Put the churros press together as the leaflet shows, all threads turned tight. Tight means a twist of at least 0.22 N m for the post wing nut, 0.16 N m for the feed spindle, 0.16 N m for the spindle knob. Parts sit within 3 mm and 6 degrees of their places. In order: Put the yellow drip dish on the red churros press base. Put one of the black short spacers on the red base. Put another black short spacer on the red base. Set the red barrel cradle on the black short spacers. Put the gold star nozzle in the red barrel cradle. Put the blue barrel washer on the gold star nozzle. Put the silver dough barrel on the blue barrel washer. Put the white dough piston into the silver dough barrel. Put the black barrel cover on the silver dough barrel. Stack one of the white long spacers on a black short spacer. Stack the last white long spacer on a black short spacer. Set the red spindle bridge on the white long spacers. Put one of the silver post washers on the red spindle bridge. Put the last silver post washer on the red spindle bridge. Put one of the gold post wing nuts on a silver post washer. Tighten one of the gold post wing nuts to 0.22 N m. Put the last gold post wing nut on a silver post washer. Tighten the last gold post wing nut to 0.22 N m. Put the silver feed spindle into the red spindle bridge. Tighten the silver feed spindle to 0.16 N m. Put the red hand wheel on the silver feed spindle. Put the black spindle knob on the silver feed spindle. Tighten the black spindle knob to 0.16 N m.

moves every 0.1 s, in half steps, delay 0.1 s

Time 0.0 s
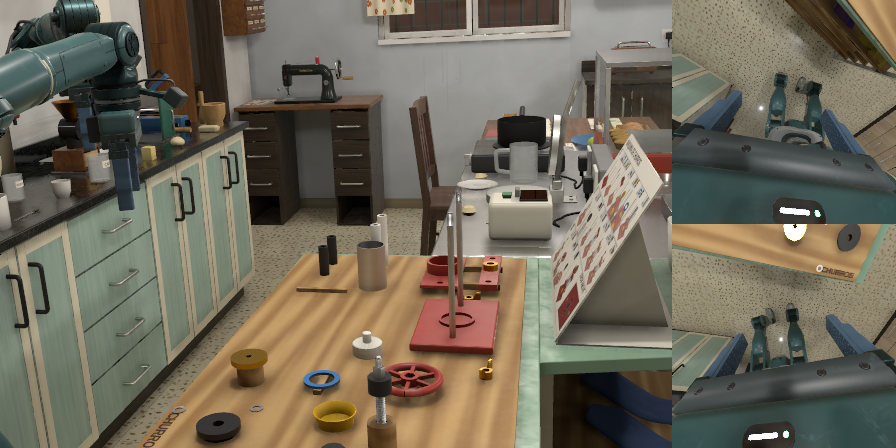C516 R421568541500600500517500401110e398524470 L390559609500600501516501401110e350517671

hold
R500494500 L500494500
R500482500e500482500 L500482500e500482500
R500466500e500464500 L500466500e500464500
R500454500e500456500 L500454500e500456500
R500450500e499456502 L500450500e501456498
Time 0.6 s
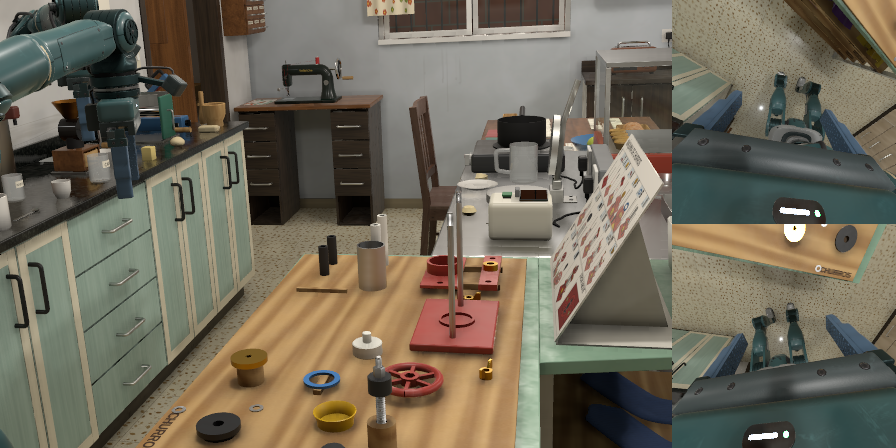C516 R421561541500600500516500401110e398518470 L390552609500600501516501401110e350510671

R500452500e499458502 L500454500e501458498
R500458500e500458500 L500458500e500458500
R500462500e500460500 L500462500e500458500
R500472500e501462498 L500472500e501462503
L500486500e501478503
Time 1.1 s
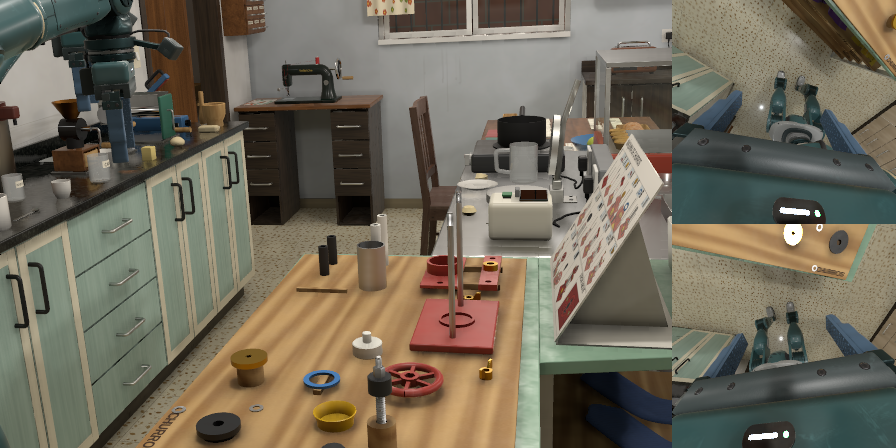C516 R421549541500600500517500401110e398507470 L390541609500600501516501401110e350499671

hold
R500500500
hold
hold
hold
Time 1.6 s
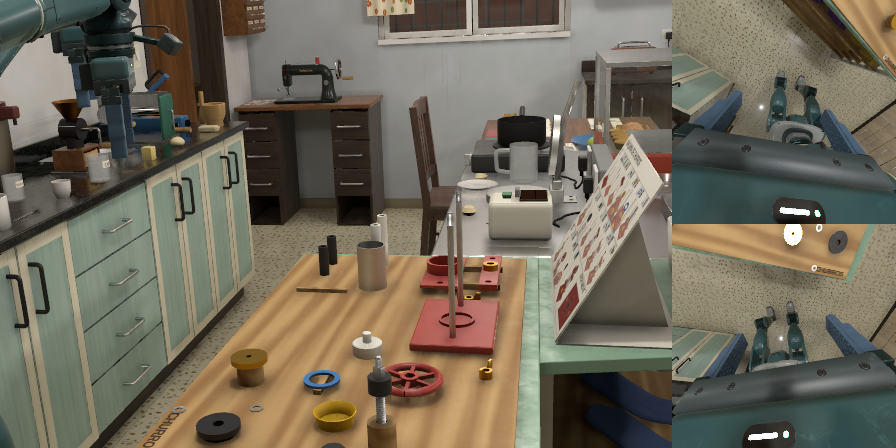C516 R421549541500600500516500401110e398506470 L390541609500600501516501401110e350498671

B502502500
B505505500
B508509499
B511512499
B515516499
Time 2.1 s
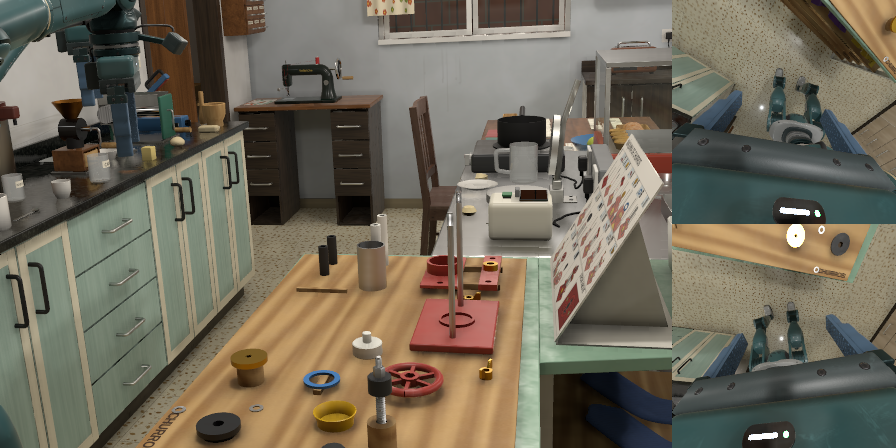C516 R423549544500600500516500401110e401506474 L393541613500600501516501401110e353498675

B518519499
B521523499
B524526499
B526528498
B528530498
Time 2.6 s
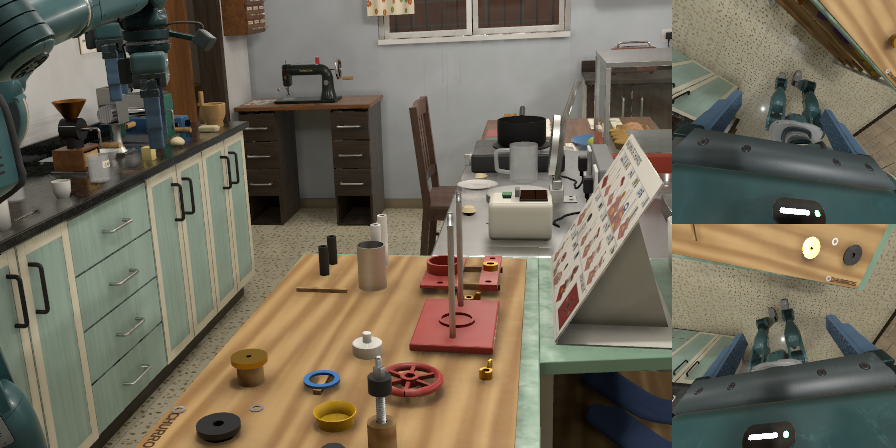C516 R433549559500600500516500401110e410506488 L403541627500600501515501401110e363498689

B530532498
B532534498
B534536498
B535538498
B535538498
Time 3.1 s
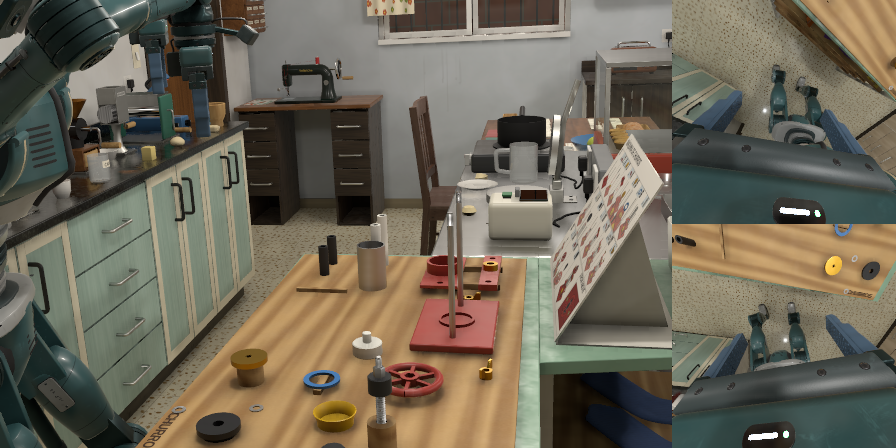C516 R448549579500600500515500401110e424506509 L418541648500600501515501401110e379498711

B535538498
B536538497
B536538497
B536538498
B535537498
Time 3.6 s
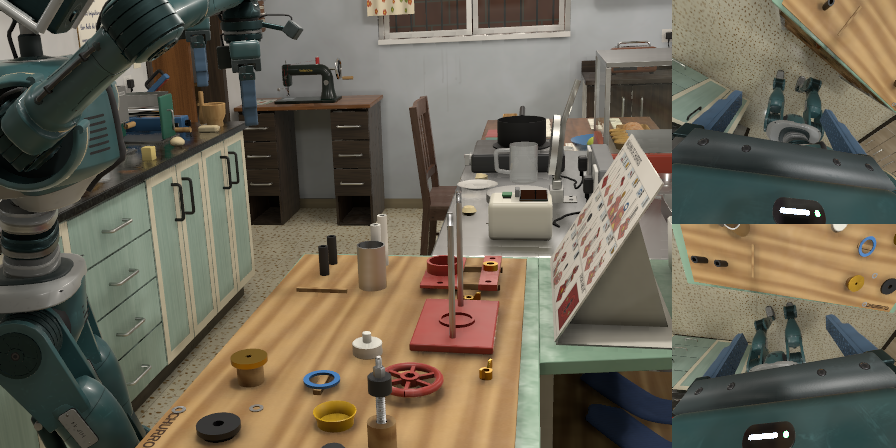C516 R464549602500600500514500401110e440506531 L435541671500600501514501401110e396498734

B533535498
B531534498
B530533498
B528530498
B526528498
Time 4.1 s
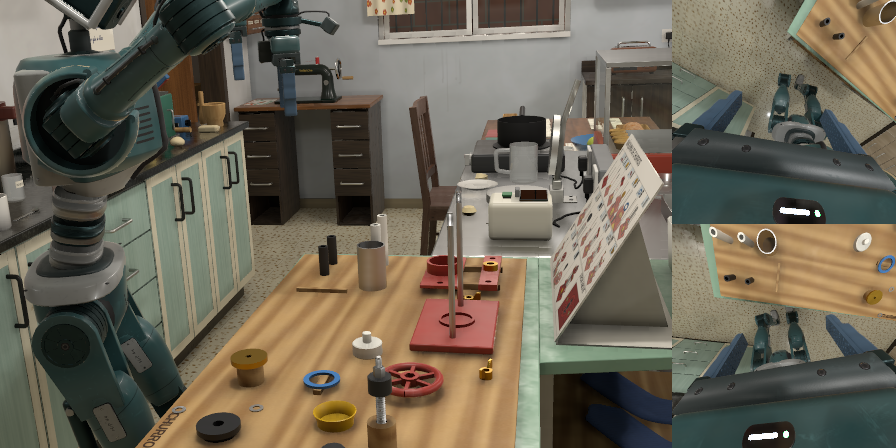C516 R478549622500600500513500401110e453506551 L450541691500600501513501401110e412498754

B523525499
B521522499
B518519499
B515516499
B511512499
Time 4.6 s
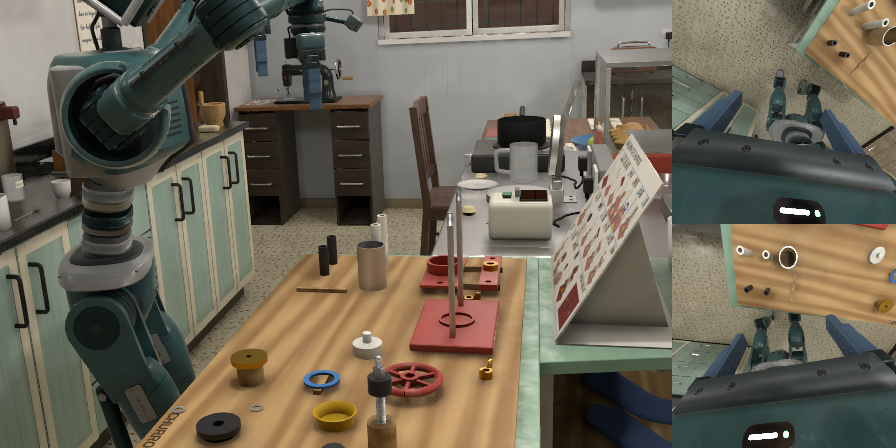C516 R488549634500600500513500401110e462506564 L459541703500600501513501401110e421498767

B508509499
B505505500
hold
hold
hold
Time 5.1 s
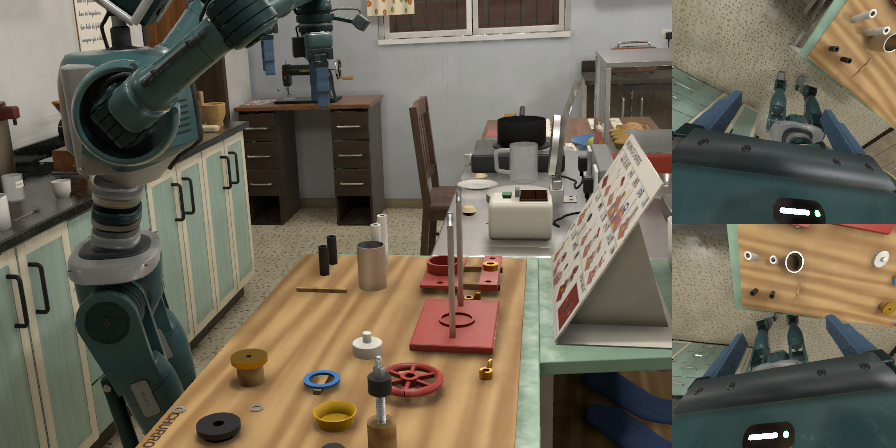C516 R490549636500600500513500401110e464506566 L461541706500600501513501401110e423498769

hold
hold
hold
hold
R500512476500506500500
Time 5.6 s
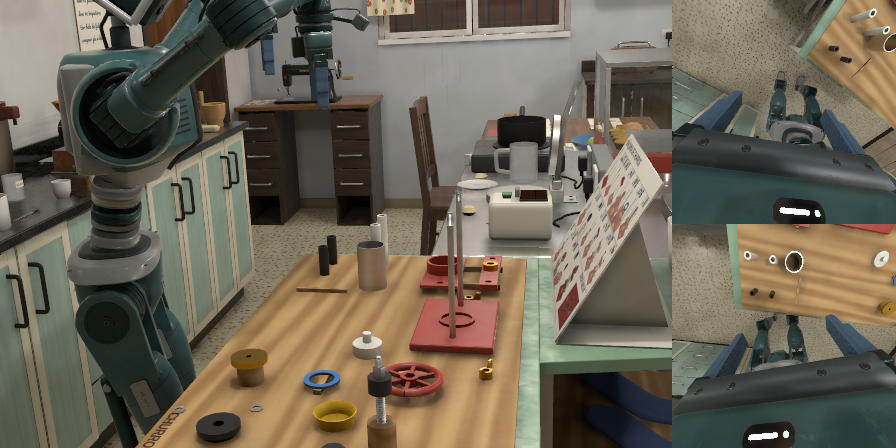C516 R489549636500600500513500401110e464506566 L461541706500600501513501401110e423498769

R500526447500510500500
R500538426500514500500
R500546412500518500500
R500548406500520500500e455540429
R500548406500520500500e450542431
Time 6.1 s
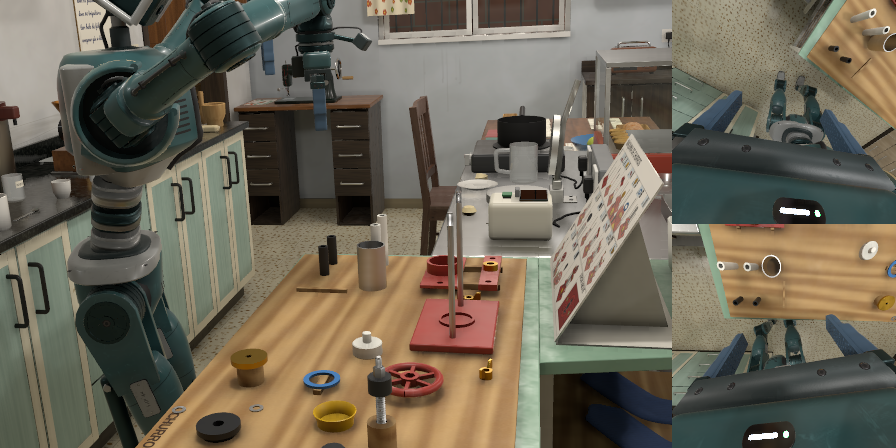C516 R490560616500600500498500400110e456515550 L461541706500600501513501401110e423498769

R500546408500520500500e449546438
R498548407497520501500e448548444
R500548408497518501500e448548450
R500548406500518500500e443550455
R501548404500520500500
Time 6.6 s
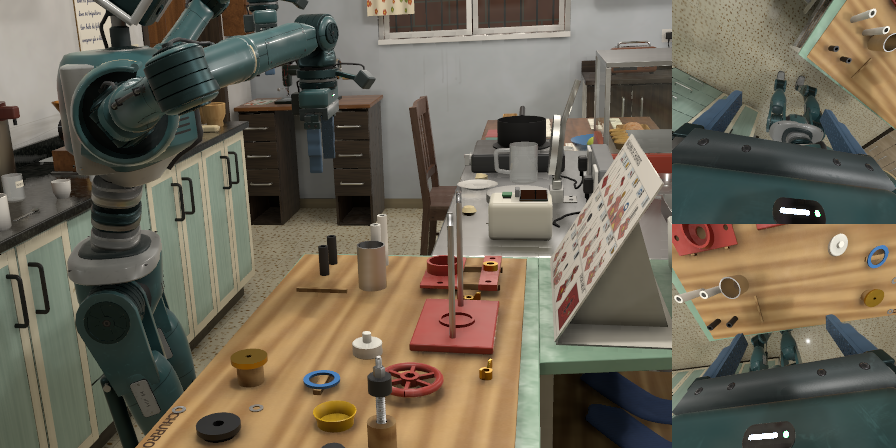C516 R491573591500600501480501402110e442529534 L461541706500600501512501401110e423498769

R500548406498520499500
R500548408498520499500
R500548408498520499500
R500548408498518499500
R500548406500518500500
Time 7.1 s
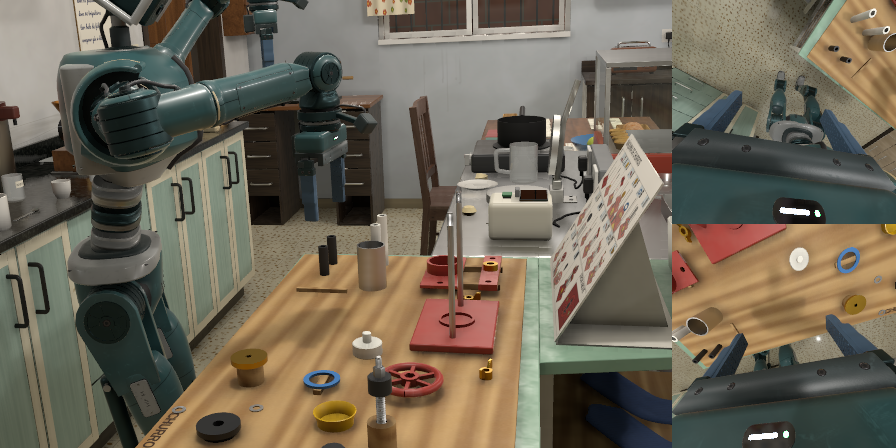C516 R491586565501600500462500407110e427541527 L461541706500600501513501401110e423498769

R500548406499520502500
R500548406498520499500
R500548406498520499500
R500548406500520500500
R500548406500520500500
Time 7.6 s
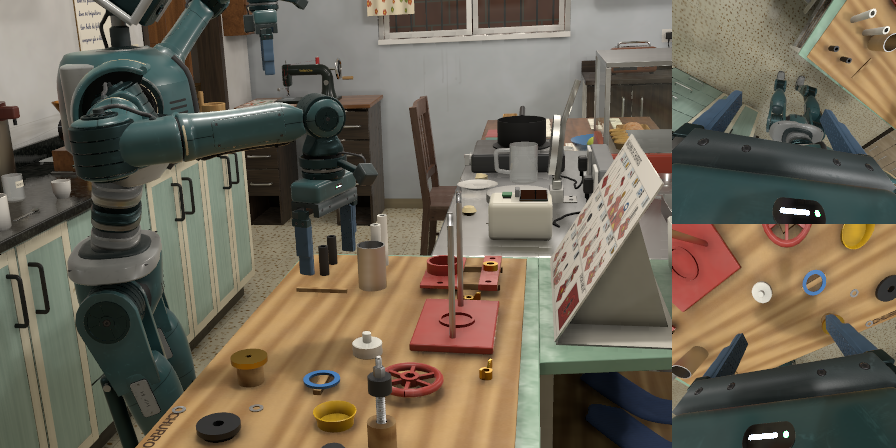C516 R492599540500600501446500416110e418546525 L461541706500600501513501401110e423498769

R500548406498518499500
R500546408498518499500
R500548408498520499500
R500548408498520499500
R500548406498520499472
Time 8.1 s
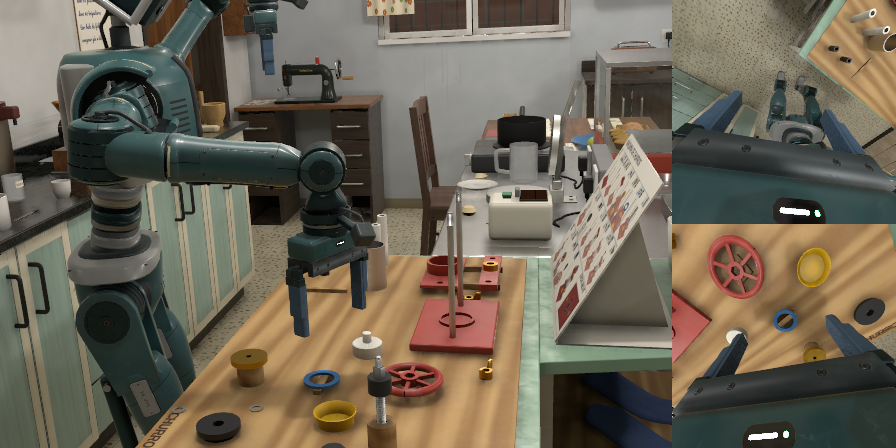C516 R492613514500600500431500427110e419546525 L461541706500600501513501401110e423498769

R502550413500518500500
R502554422500518500500
R502552451498516499500
R503544479498512499500
R502526496
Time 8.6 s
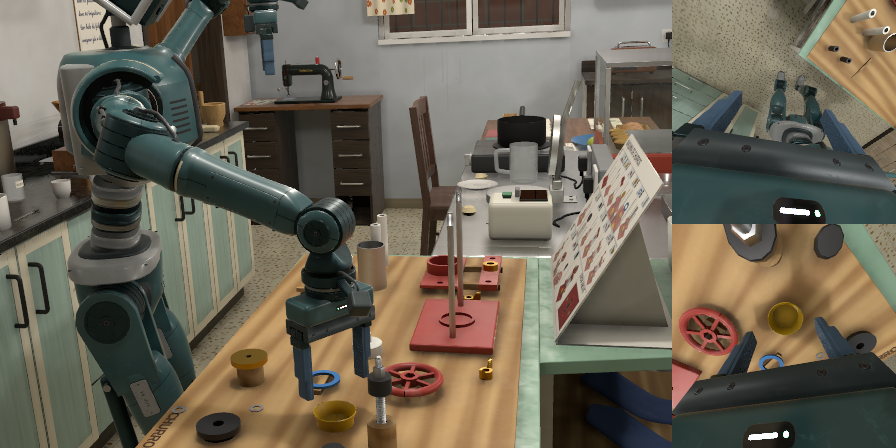C516 R493626497500600500421500438082e428546527 L461541706500600501513501401110e423498769

hold
hold
R502500501
hold
R500500500
hold
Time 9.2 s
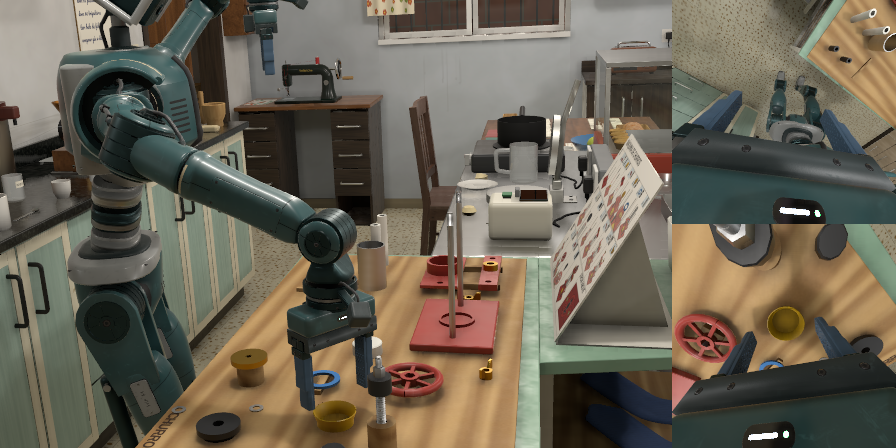C516 R493628497500600500421500439082e430546527 L461541706500600501513501401110e423498769

hold
R497514501
R495526502501502498500
R496532500
R498530499
R500524500
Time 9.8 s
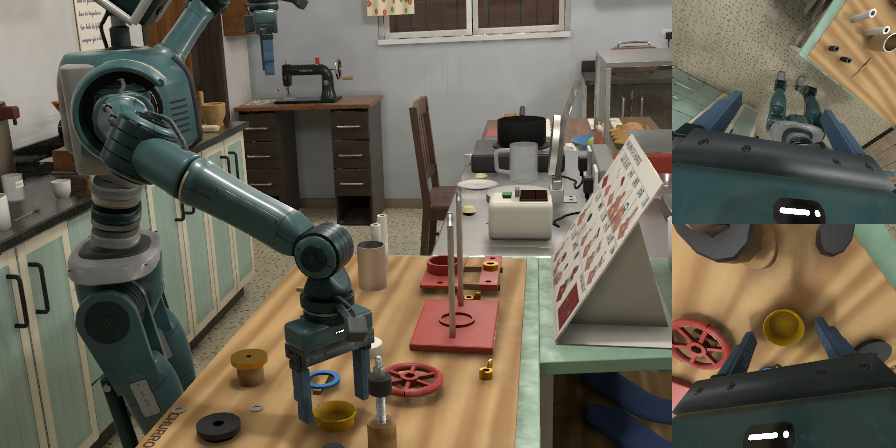C516 R492634497501600500420501440082e431548528 L461541706500600501513501401110e423498769

R500516500
R500508500
hold
hold
R500500500500500500464
hold
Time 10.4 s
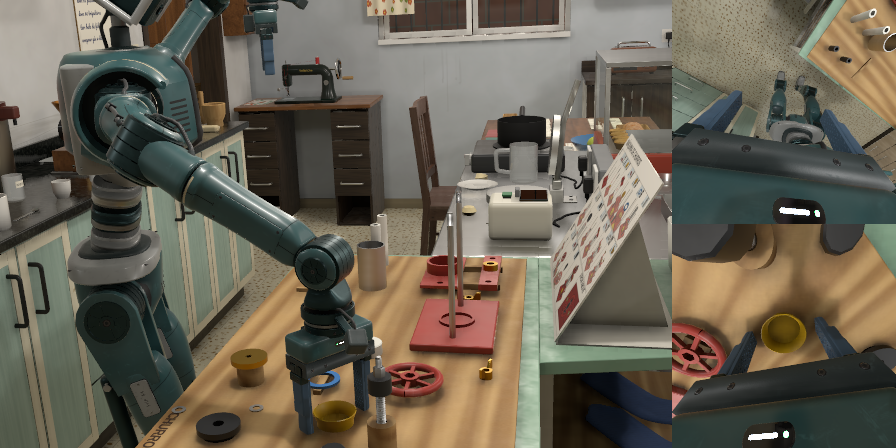C516 R492636497501600500420501440082e432548528 L461541706500600501513501401110e423498769

hold
hold
hold
hold
hold
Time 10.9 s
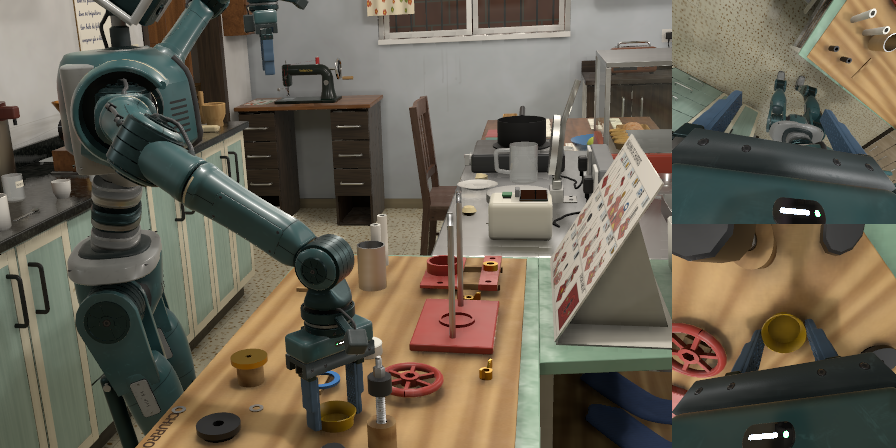C516 R492636497501600500420501440056e432548528 L461541706500600501513501401110e423498769

hold
R500476500
R501452503
R508436517
R517432532
R530444555
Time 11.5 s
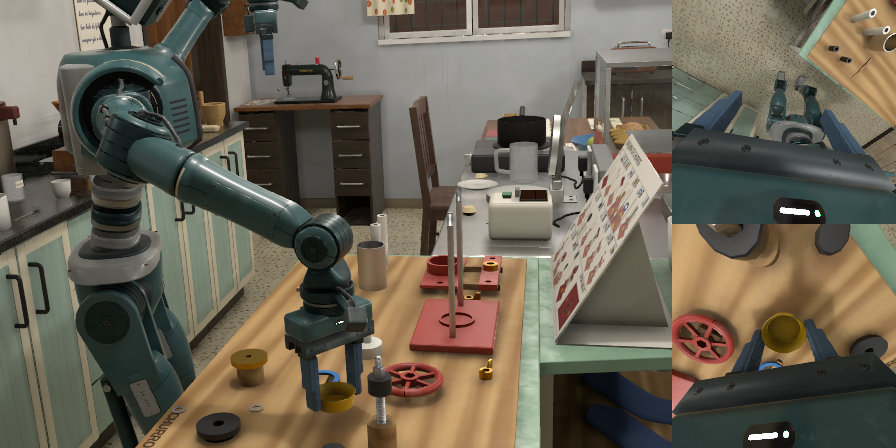C516 R493626499501600500420501440056e427546526 L461541706500600501513501401110e423498769

R540458577
R547464587
R545466586
R545466586
R545466586
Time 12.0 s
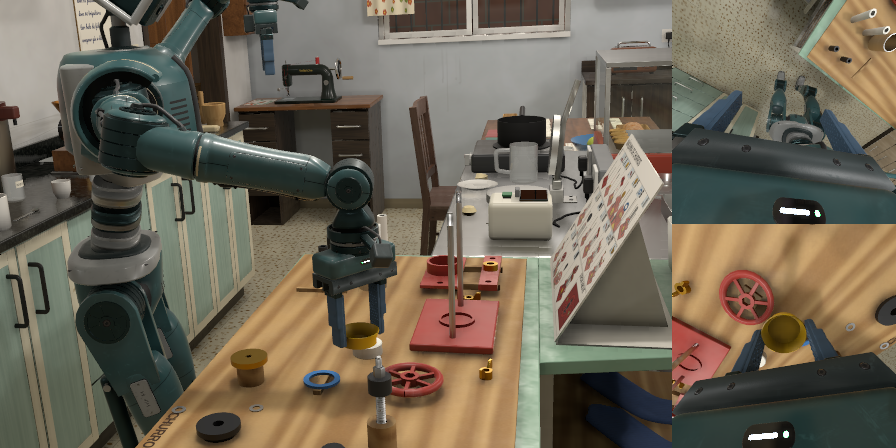C516 R504614521501600500420500440056e431544528 L461541706500600501513501401110e423498769

R545466586
R545464586
R545464586e547478521
R545466586
R545466586
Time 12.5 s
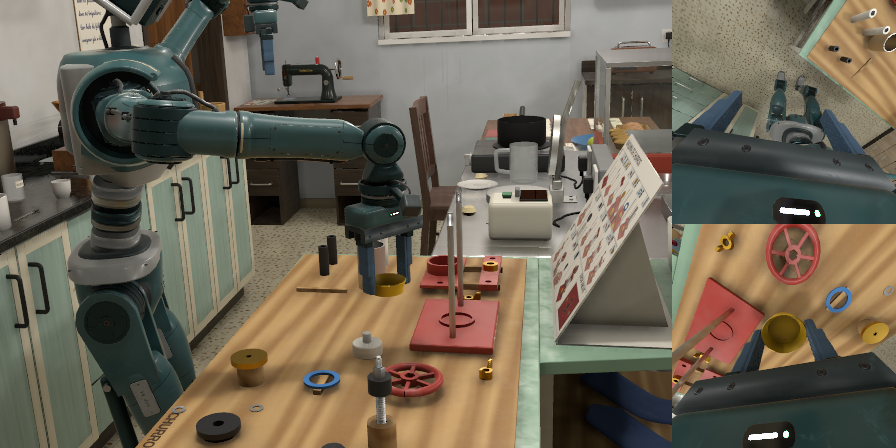C516 R516604544501600500420500440056e443540533 L461541706500600501513501401110e423498769

R545466586
R548466583
R553466576
R570470555
R584482529
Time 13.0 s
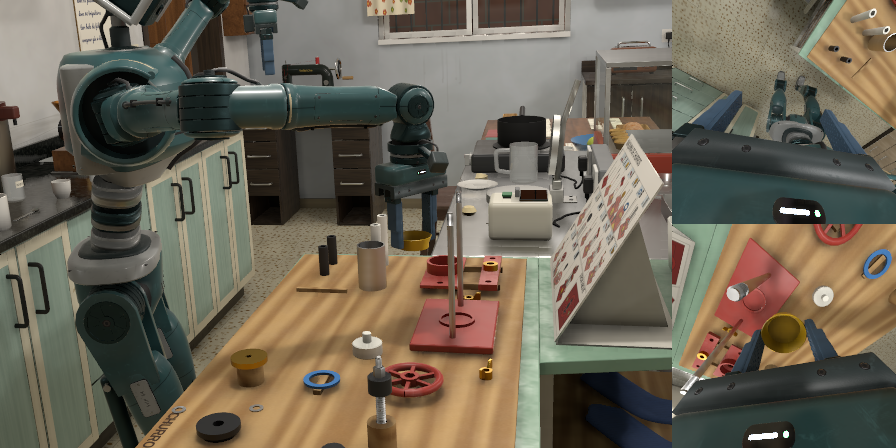C516 R529595567500600500420500440056e459535545 L461541706500600501513501401110e423498769

R574520511
R554560502
R528588497
R508598497
R499604497
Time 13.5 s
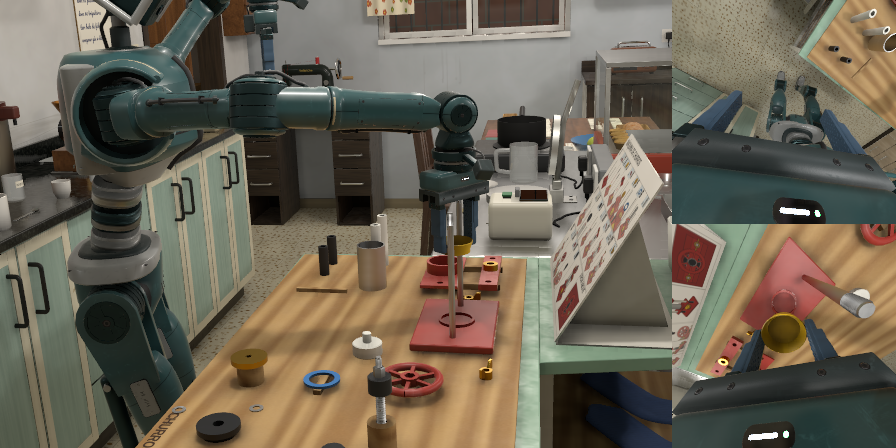C516 R543607570500600500420500440056e470543556 L461541706500600501512501401110e423498769

R499600497e508536512
R501578498e507528514
R500552500501500498500
R498530499
hold
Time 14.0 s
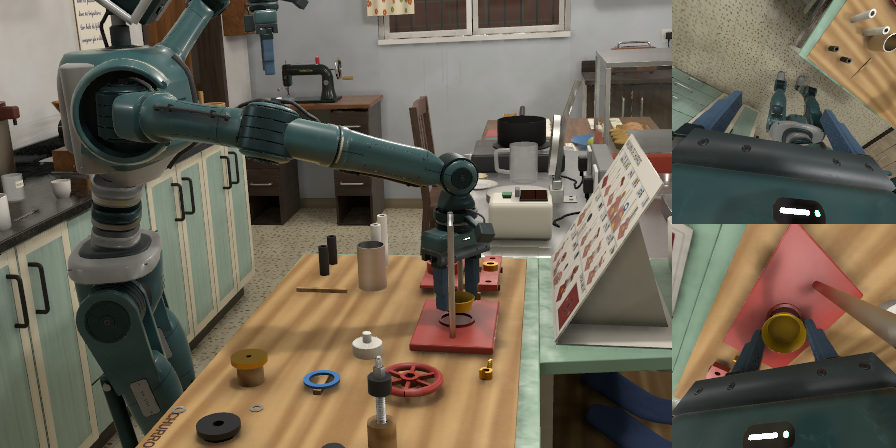C516 R543628569501600501420501440056e472551559 L461541706500600501512501401110e423498769

R500500500
hold
hold
hold
R500508500498500499500
R500516500
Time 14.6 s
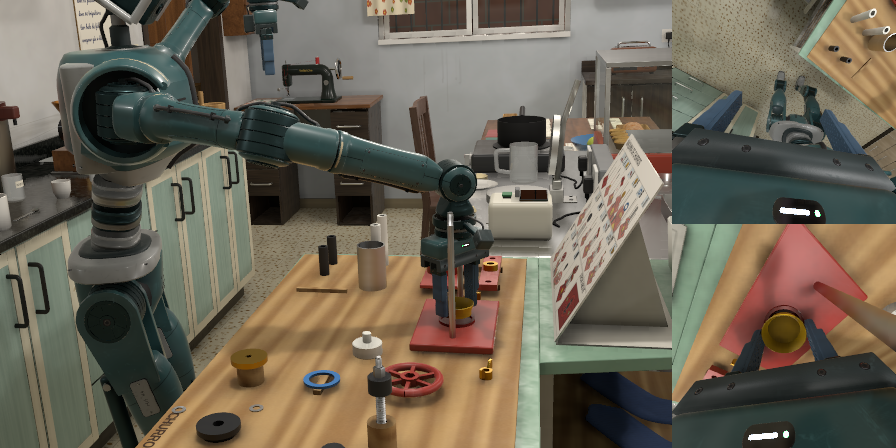C516 R543629569501600501420501440056e472551559 L461541706500600501513501401110e423498769

R500518500
R500514500501500498500
hold
hold
hold
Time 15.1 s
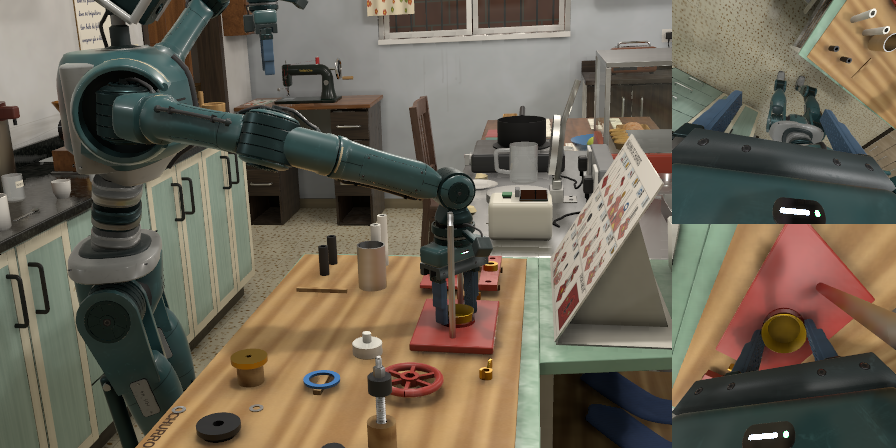C516 R543632570502600500420502440056e472552559 L461541706500600501513501401110e423498769

R501502498500500500517
hold
R500502500
hold
hold
hold
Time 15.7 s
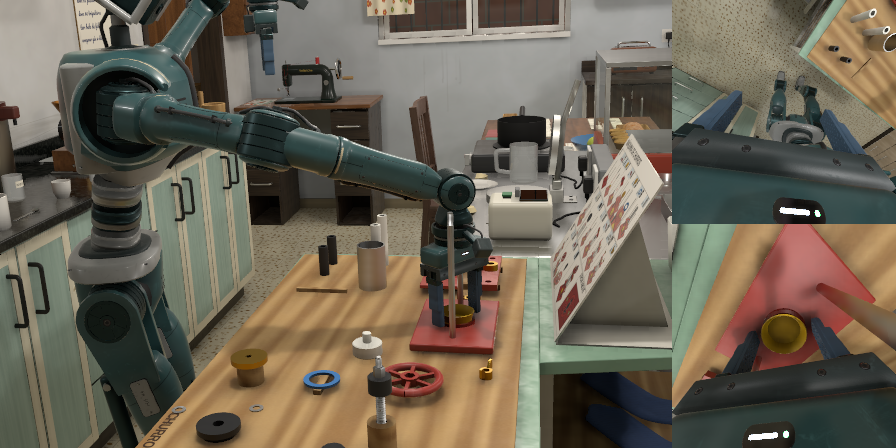C516 R543632569502600500420502440073e472552559 L461541706500600501513501401110e423498769

R500474500
R500446500
R502422501
R500408500
R500398500
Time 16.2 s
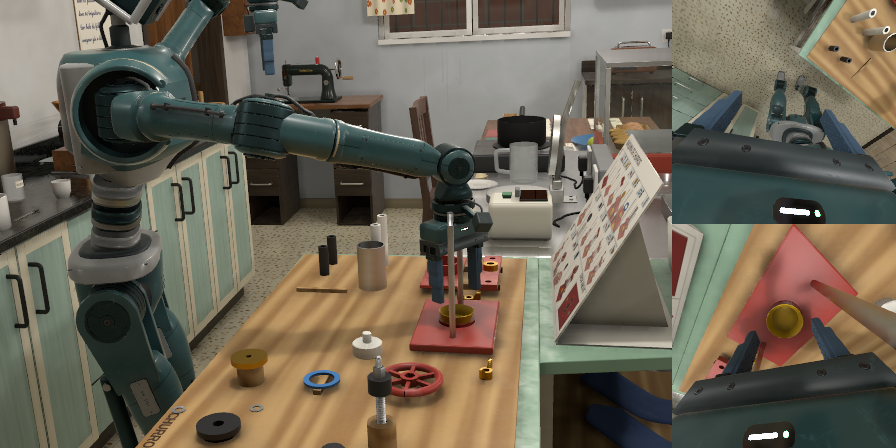C516 R543617569502600500420502440073e470545556 L461541706500600501513501401110e423498769

R500394500
R496394500
R487400501497500501473
R455434502493494497500
R425472506488490492500e435474440
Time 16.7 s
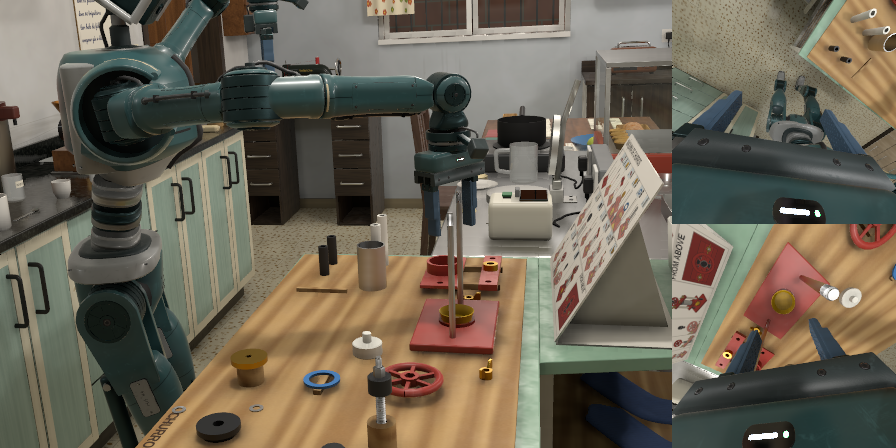C516 R539591570504600498421502438058e464534550 L461541706500600501513501401110e424498769

R415504523485488489500e437486445
R420520547485486489500e449504457
R431526570486486487500e471506476
R444528582489488486500e494502495
R449530589489488486500e513500510
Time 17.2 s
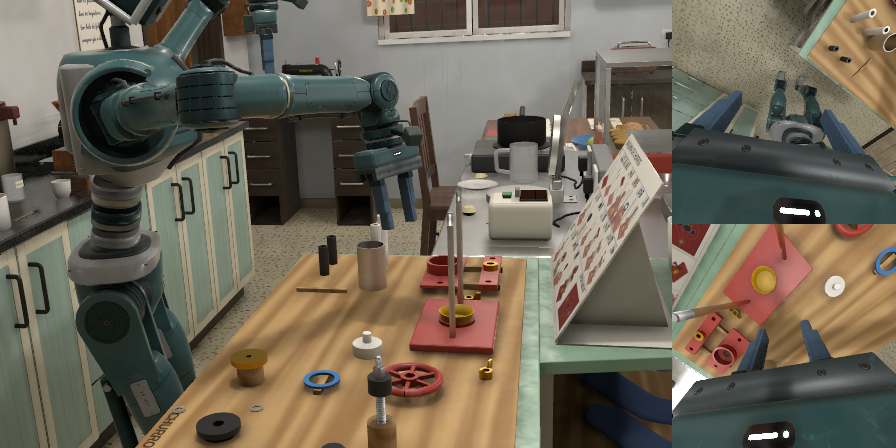C516 R518595583518597486429502429046e453533540 L461541706500600501513501401110e423498769

R449530589489488486500e521496516
R450528587490488487500
R452526588490488487500
R452526588489486486500
R450526587489486486500
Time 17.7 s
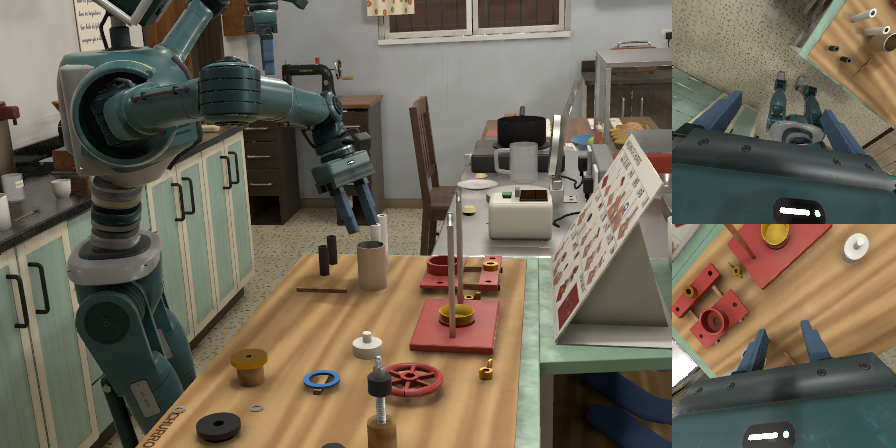C516 R506602604531593479438504422046e460533546 L461541706500600501513501401110e423498769

R449526589490488487500
R450526587490488487500
R450528587489488484500e566510608
R450528587489488484500
R449526589489488486500
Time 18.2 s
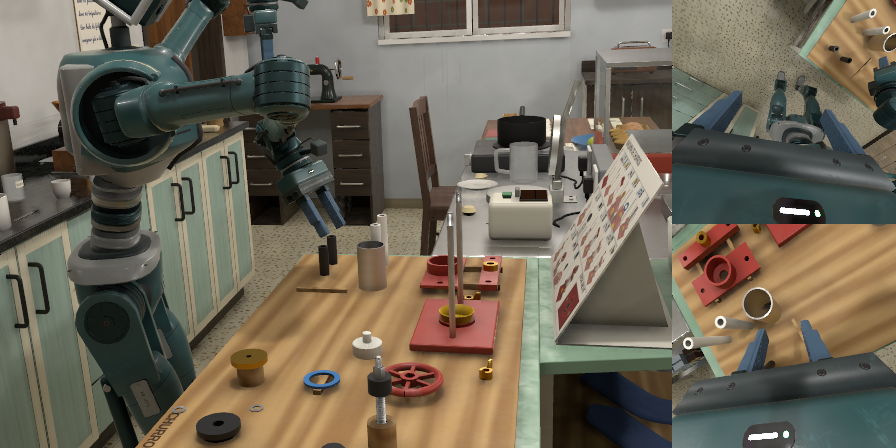C516 R490610630549584474449503414046e480536577 L461541706500600501512501401110e423498769

R452524588489488486500
R455526587489488486500e521522645
R460530581489488486500e505510647
R482532551490488487500
R507532518494490489500
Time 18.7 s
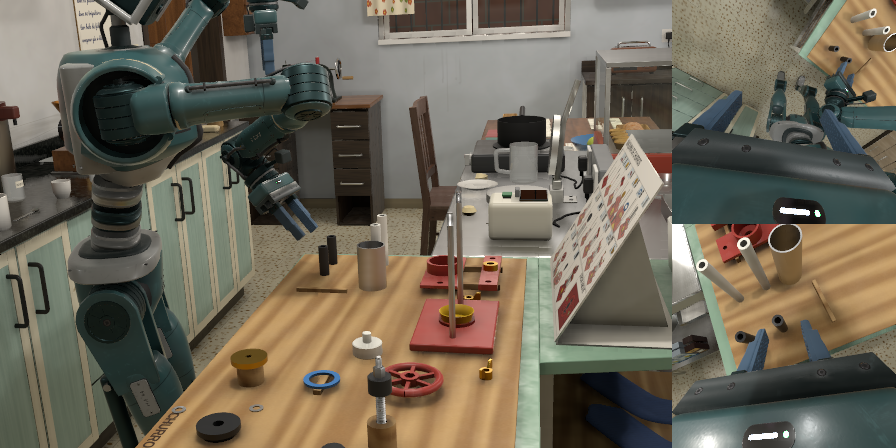C516 R479617651562573472459500409046e484542613 L461541706500600501512501401110e424498769

R515524500
R507510499501498498500
hold
hold
hold
